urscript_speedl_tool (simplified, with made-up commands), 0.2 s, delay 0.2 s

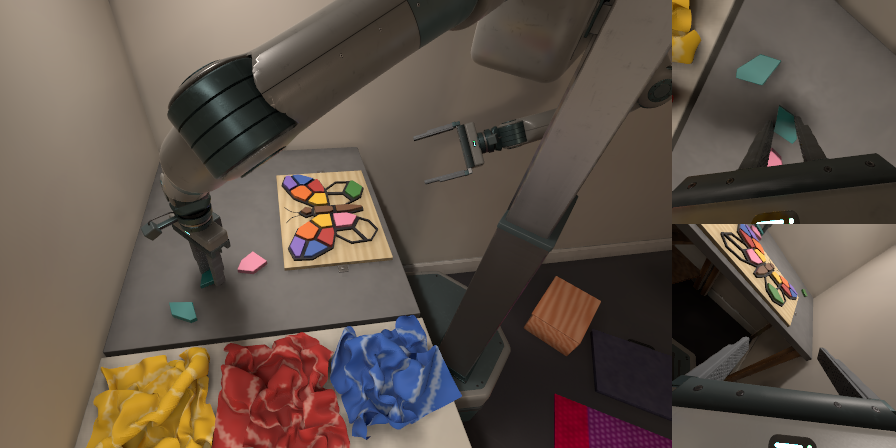R 299 634 959, -91 41 3, -27 -66 71, 128. L -252 684 533, 0 100 0, -79 0 61, 40. Base. Camera 691, 3 69 72, 100 -5 0

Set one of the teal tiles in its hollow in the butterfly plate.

right: speedl(in_tool([0.000, 0.000, 0.000, 0.00, 0.00, 0.00]), a=5)
right: rq_move(0)
left: speedl(in_tool([-0.130, -0.071, -0.097, 0.00, 0.00, -0.71]), a=5)
left: rq_move(187)
set_base([0.000, 0.000, 0.00])
